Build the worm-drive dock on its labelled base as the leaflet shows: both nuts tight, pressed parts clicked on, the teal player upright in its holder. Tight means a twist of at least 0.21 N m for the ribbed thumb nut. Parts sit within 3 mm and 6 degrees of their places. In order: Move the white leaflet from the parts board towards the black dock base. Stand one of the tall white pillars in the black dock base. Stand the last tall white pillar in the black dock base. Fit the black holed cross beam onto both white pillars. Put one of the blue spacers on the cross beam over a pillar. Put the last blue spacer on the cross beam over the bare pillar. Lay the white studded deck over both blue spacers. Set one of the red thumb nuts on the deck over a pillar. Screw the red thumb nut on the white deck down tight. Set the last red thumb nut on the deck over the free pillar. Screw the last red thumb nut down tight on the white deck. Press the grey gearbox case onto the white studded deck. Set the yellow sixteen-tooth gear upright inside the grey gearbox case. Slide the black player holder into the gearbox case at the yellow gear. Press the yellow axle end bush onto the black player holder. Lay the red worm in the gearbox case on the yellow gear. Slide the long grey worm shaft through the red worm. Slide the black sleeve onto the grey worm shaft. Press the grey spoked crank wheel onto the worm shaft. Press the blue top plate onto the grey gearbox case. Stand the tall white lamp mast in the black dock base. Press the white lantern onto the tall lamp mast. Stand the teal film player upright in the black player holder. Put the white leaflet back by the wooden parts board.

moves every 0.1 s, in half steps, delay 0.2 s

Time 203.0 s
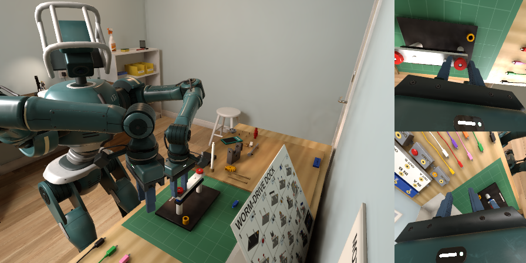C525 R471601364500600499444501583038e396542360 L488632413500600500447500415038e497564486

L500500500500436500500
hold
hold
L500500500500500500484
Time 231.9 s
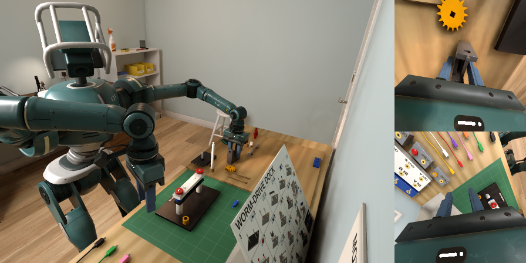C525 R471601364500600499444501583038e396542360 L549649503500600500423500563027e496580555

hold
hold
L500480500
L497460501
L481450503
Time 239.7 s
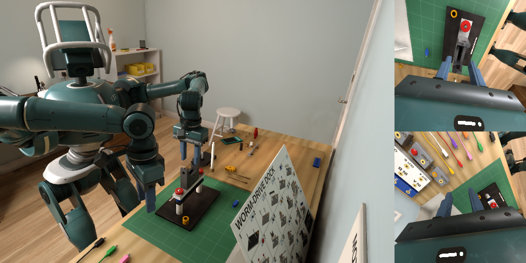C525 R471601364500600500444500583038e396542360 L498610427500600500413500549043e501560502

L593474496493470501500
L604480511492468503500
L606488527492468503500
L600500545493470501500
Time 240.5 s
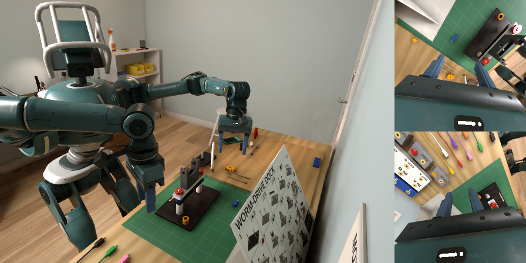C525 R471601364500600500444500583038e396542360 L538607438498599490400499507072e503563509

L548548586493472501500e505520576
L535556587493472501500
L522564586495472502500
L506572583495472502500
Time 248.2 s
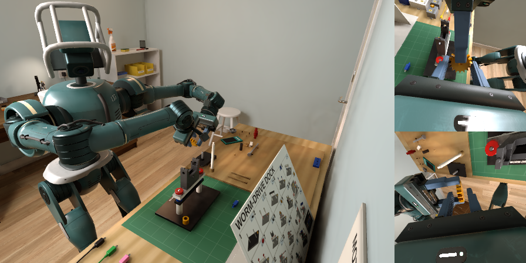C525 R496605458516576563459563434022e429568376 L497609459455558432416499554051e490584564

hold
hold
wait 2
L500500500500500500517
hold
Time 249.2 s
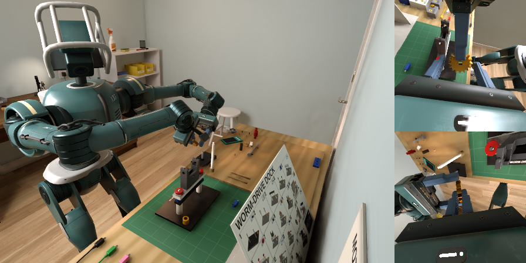C525 R496605458516576563459563434009e429568376 L497609459456558432416499554068e490583564

L516478524
L522472531
L520474530
L516478524
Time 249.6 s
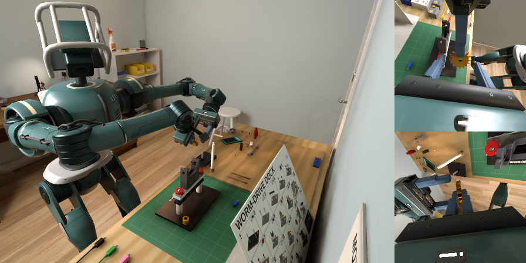C525 R496605458516576563459563434009e429568376 L500605463456558432416499554068e489581566

L509486515
L504494506
hold
hold
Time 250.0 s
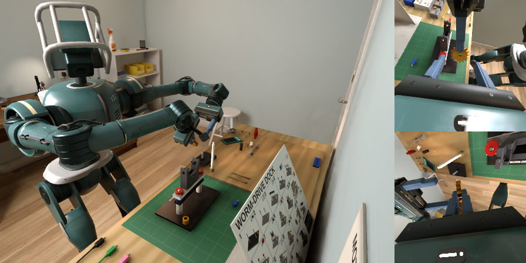C525 R496605458516576563459563434009e429568376 L502602467456558432416499554068e488581567

hold
R498482495491482496500
R497464488482460490500
R498454475475446487500
R497454462470438483500
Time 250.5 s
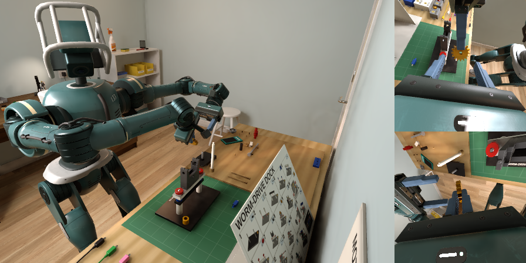C525 R496602457511579561467561428009e429567377 L502601467456558432416499554068e488581567

R495460450468432482500
R496474442468432482500
R499490436468432482500
R499506435468432482500
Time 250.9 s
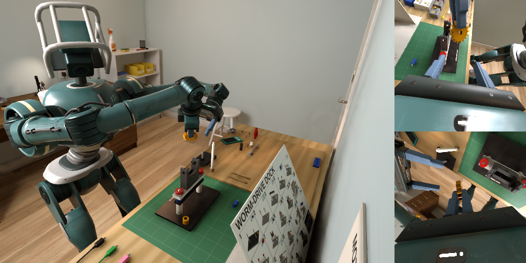C525 R495593446496591541520541411009e433559387 L502601467456558432416499554068e488581567

R501524437468432482500
R502538444468432482500
R503548458468434484500
R504554471471440486500
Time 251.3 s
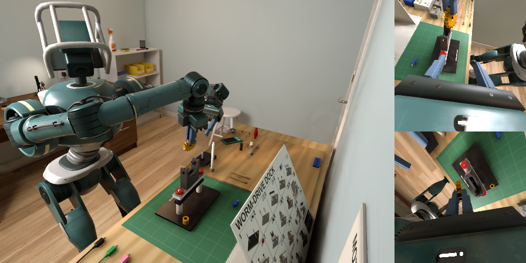C525 R495597433494599514567515427009e433557389 L502601467456558432416499554068e488581567

R502552486484462491500
R501544494495486496500
R500524500
R499508502
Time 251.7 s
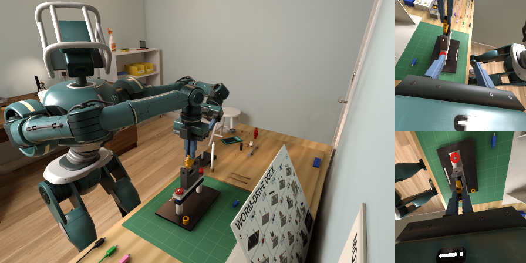C525 R496608428500600500586500449009e433560387 L502601467456558432416499554068e488581567

hold
hold
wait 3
R501510498
R503518499
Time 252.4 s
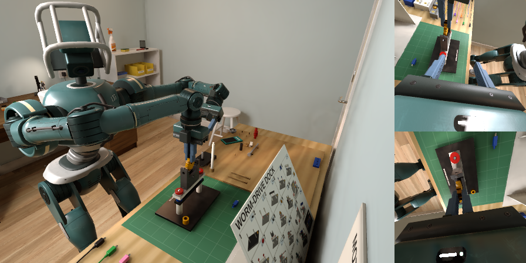C525 R496609429500600500586500449009e433561387 L502601467456558432416499554068e488581567

R500520500
R499516502
R500510500e500498500
hold
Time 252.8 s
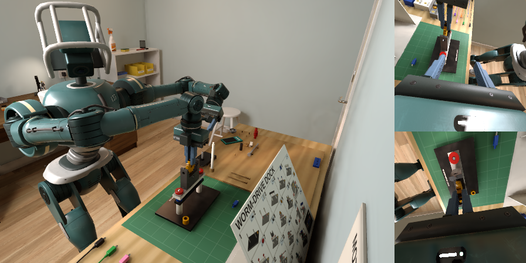C525 R496613429500600500586500449009e434563386 L502602467456558432416499554068e488581567

hold
hold
R500508500500500500509
R500518500
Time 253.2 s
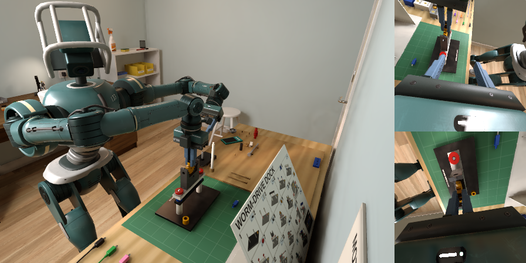C525 R496614429500600500586500449009e434562386 L502601467456558432416499554068e488581567

R500528500
R500532500
R500528500
R500522500
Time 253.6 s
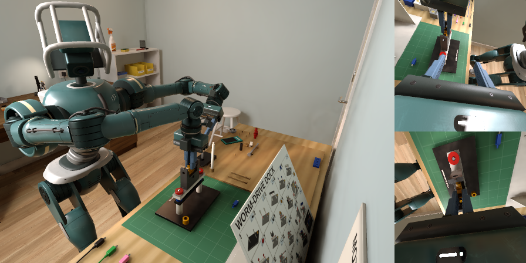C525 R496617429500600500586500449010e434564386 L502602467456558432416499554068e488581567

hold
hold
hold
hold
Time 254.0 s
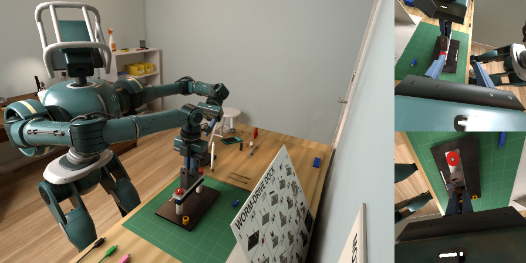C525 R496622429500600500586500449010e434566385 L502601467456558432416499554068e488581567

R500500500500500500512
hold
hold
hold
R500496500
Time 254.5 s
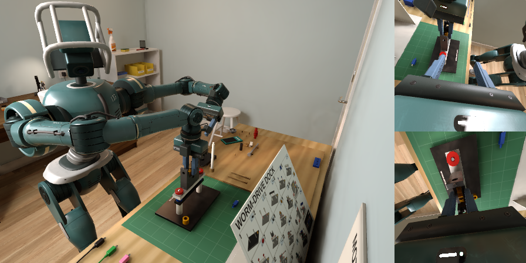C525 R496622429500600500586500449022e434566385 L502601467456558432416499554068e488581567

R500486500
R500472500
R500458500
R500452500
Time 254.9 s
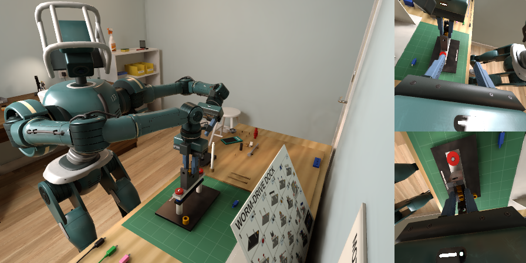C525 R496619429500600500586500449022e434565386 L502601467456558432416499554068e488581567

R502458501
R500470500
R500484500
hold
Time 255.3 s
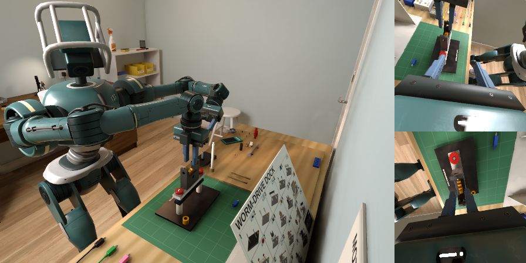C525 R496611429500600500586500449022e433561387 L502601467456558432416499554068e488581567

hold
hold
L504486510513502490526
L511476526528502479500
L518486555540502471500
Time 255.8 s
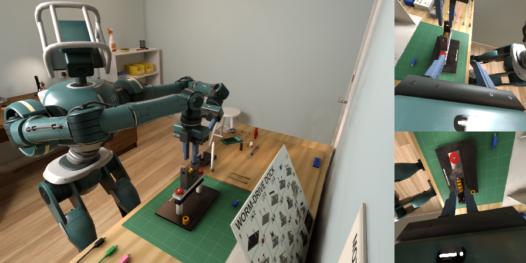C525 R496609429500600500586500449022e433560387 L502601467456558432416499554068e488581567

L526506583548502468500
L531534591546500469500
L529560586540500473500
L524578576534502477500
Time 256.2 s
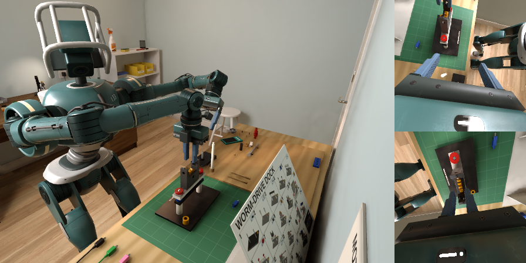C525 R496609429500600500586500449022e433560387 L506599479469582452417500555094e488577566

L522586566530502480500
L518592555528502481500
L514594543525502482500
L513594531524502484500
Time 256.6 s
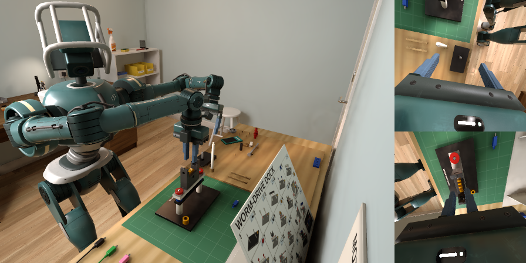C525 R496609429500600500586500449022e433560387 L512615496485596477417500556094e484579572

L510588524521500485500
L505566515516500487500
L503542508512500492500
L501520503
